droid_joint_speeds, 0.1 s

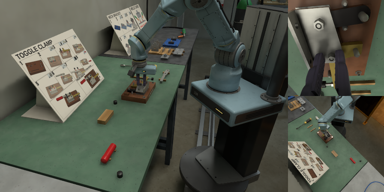R joints -23 44 -54 121 40 51 43, 471 -119 903, 0 0 -100, 85 -53 0, 18. Torso joints 523. Base. Camera 823 767 1363, -34 -80 -49, -92 39 1

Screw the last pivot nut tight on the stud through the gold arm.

[0.31, -0.29, 0.58, 0.02, -0.43, -0.43, -1.46, 0.75, 0.000, 0.000, 0.000, 0.00]
